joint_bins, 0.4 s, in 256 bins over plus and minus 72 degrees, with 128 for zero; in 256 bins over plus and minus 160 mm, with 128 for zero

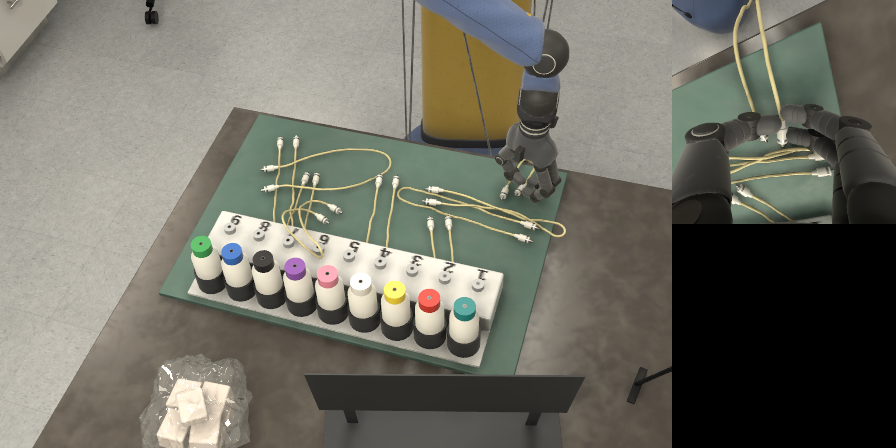R joints 102 4 -121 89 -61 13 123, 760 105 35, -2 -2 -100, 62 78 -3, 1, tips 0 -14 158, 15 5 160, -15 14 160. Torso joints 782. Base. Camera 2120 -38 1548, -63 -13 -77, -10 99 -8

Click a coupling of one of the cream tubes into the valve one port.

130 128 128 129 128 130 129 0 128 126 130 128 129 129 128 130 129 128 128 128 128
